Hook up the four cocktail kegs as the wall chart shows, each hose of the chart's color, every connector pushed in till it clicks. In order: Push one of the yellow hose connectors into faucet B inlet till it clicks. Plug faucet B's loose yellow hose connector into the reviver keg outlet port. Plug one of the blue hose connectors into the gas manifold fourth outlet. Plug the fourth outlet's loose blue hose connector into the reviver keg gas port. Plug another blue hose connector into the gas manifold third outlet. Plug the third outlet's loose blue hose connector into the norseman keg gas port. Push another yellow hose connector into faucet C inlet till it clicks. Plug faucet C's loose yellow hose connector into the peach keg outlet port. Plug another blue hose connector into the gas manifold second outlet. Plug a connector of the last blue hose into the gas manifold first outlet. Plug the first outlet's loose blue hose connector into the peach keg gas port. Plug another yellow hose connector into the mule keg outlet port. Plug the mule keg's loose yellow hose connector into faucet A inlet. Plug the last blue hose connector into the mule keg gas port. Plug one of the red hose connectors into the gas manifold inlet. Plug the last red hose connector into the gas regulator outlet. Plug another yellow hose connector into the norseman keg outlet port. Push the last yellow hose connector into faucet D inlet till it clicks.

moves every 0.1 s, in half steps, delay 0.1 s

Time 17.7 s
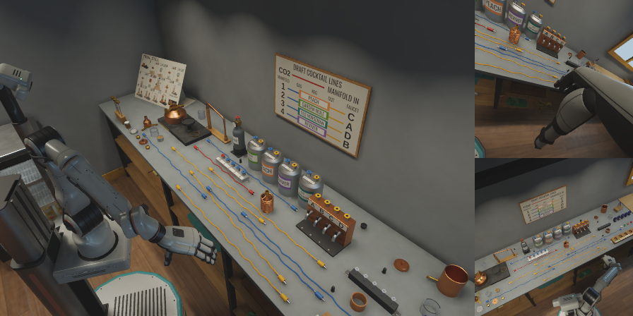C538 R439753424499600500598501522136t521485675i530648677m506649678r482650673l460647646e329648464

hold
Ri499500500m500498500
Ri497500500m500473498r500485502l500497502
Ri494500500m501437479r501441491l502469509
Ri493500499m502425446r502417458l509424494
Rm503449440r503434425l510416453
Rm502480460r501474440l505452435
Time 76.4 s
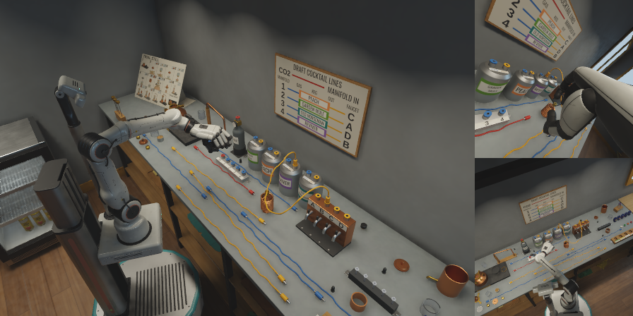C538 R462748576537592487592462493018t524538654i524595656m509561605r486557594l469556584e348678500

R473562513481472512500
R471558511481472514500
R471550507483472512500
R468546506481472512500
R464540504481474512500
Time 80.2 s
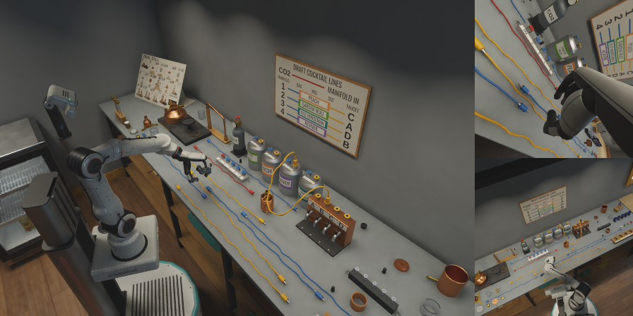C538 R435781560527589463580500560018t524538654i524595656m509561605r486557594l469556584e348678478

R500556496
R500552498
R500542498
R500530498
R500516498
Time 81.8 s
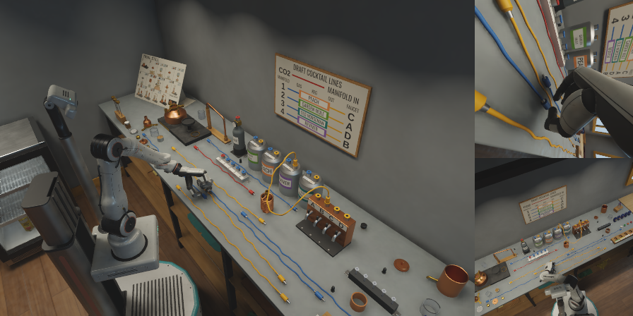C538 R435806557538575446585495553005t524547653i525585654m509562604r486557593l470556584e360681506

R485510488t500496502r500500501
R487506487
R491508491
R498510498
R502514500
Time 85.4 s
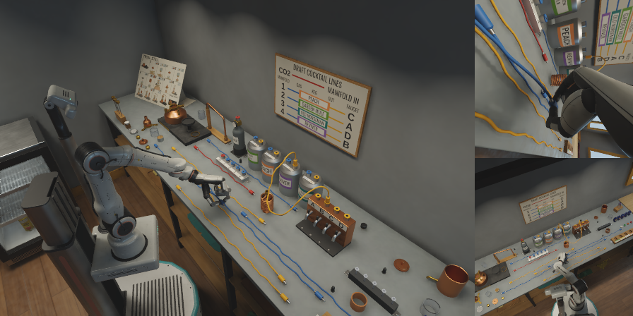C538 R466789521537575445585496552003t523549654i525583657m509564589r486560579l469559572e351678483

R563482433
R565482432
R565484432
R565482430
R560482439
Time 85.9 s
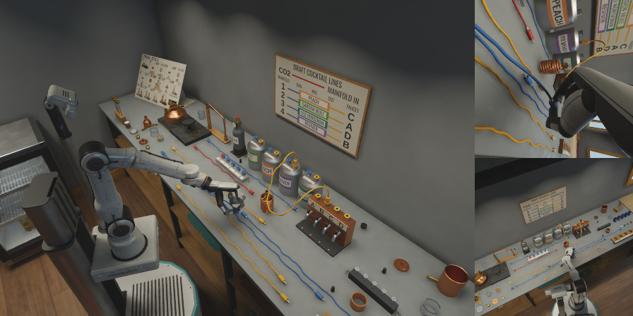C538 R484785503538575445585496552003t523549654i525583657m509564589r486560579l469559572e354678484

R538486478506500501500
R513492525515502504500
R502488552521506506500
R499484563527508507500t504520490i504480488m500500499r499501499
R497476567531508511500t504519490i504481488
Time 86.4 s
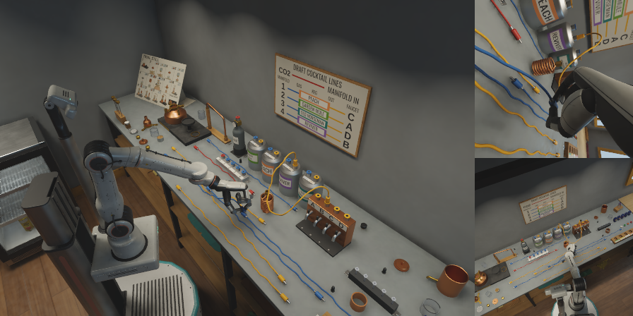C538 R489782509532584456587492548003t523549654i527583657m509564589r486561579l469559572e357678485

R496472569534508512500t504521489i503479487r500501500
R492466569536506512500t504523488i501477485m500500501
R491464567536506512500
R490458570536506514500t504524487
R490456570536504516500
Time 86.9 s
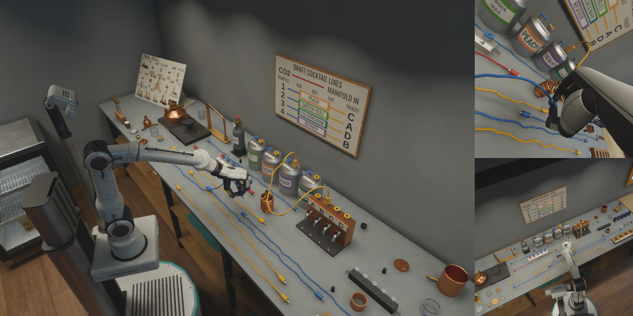C538 R486774530519597483592489539003t524549654i527583657m509564589r486561579l469559572e356678485

R490458570536502514500
R492462569536500514500
R495470567538500516500
R501480562538500516500
R506494558538502516500
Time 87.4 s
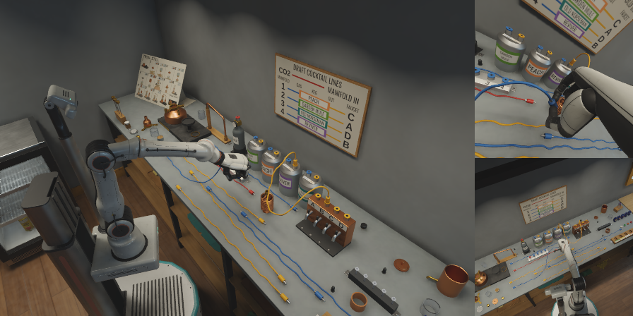C538 R484765550505599514594491534003t524549654i527583657m509564589r486561579l469559572e359678486

R510506553536502514500
R514518551536504514500
R518528548536504514500
R521538546538506516500
R521542542538506514500
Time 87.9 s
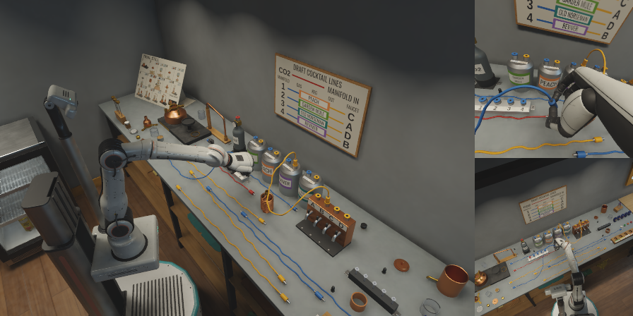C538 R487770567492589545596494528003t524549654i527583657m509564589r486561579l469559572e371680490

R521550542536506514500
R521554544534506514500
R517554540529508511500
R512552539527508509500
R506542532521506508500
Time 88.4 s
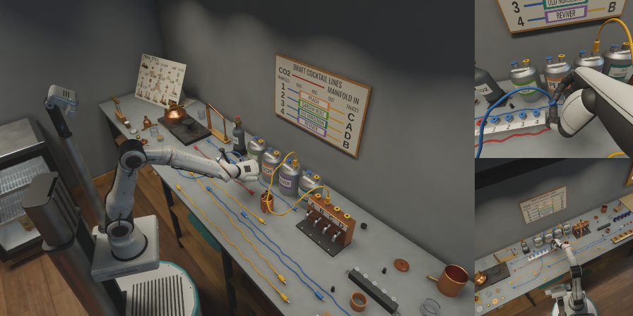C538 R492783580485572568597499522003t524549654i527583657m509564589r486561579l469559572e387686496

R499534524513504505500
R497518512506502501500
R498506502
Rt504521489i502479487
Rt504518491i502483490m500500499r499501499
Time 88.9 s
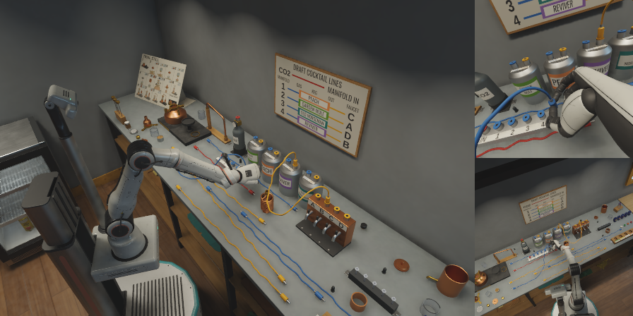C538 R492788584485567573598500521003t524549654i529582657m509564589r486561579l469559572e391688497

R498498498t503513494i499487492m500501497r499501498l500501499
Rt503510496i498489494m500500498
R496498500i500489494m500499500r500500499
R496498500i502490495m500499501r500500501l501499501
hold
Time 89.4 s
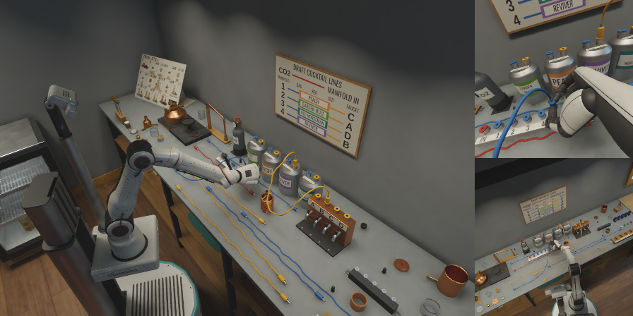C538 R492788584485567572598500521004t525548655i526582657m509564588r486562578l468560571e391688498

R498496498
hold
hold
hold
hold
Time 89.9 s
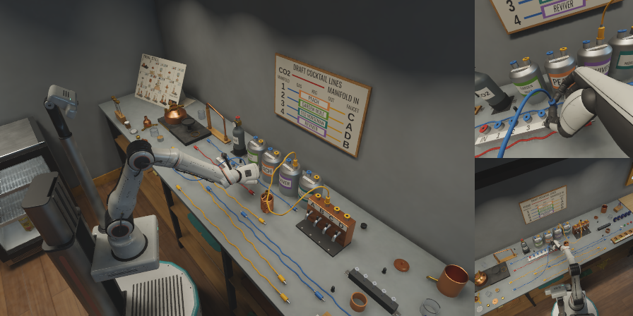C538 R492787584485567572598500521004t525548655i526582657m509564588r486562579l468560572e391688498

R493504525504500500500
R485512550506500497500
R482516556504500498500t501513494i502489494m500500501
R485514548504500498500t502515493i503487493
R490512533504500498500t502518491i503484491
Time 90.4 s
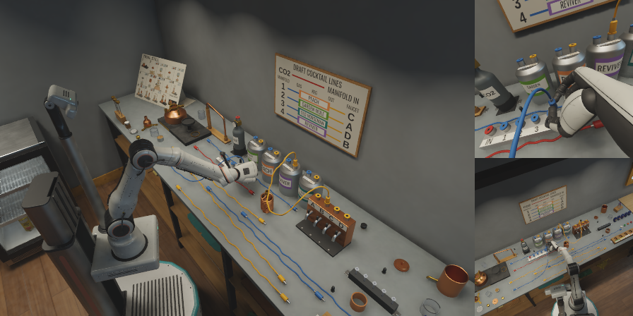C538 R489790595485565574598498521003t525549655i526582657m509564588r486562579l468560572e392690502

R492516521t502515493i502486493
R495508509t502514493i502487493
Rt501511495i502490495
R500498498
R500498498
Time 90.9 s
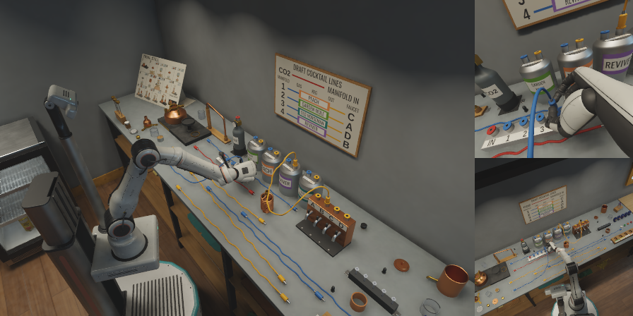C538 R488793598486565575598497521004t525548655i526582657m509564589r486562579l468560572e394691504

hold
hold
hold
R500496498
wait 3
R498502498
R496508498498500500500
R496508498
